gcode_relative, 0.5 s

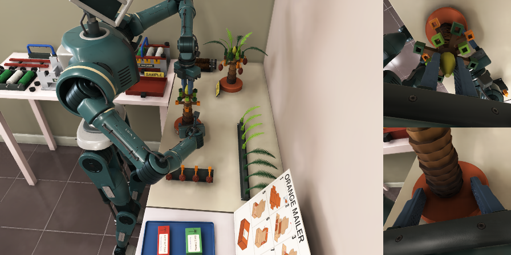R 346 81 903, -20 89 -40, 97 22 0, 70. L 339 104 1082, 1 0 -100, 78 -63 1, 22. Base. Camera 429 -978 1823, -5 75 -66, 100 7 0

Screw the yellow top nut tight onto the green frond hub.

T2 G91 G1 X-0.4 Y-0.3 Z-0.3 A0.0 B0.1 C-58.2 S16.1
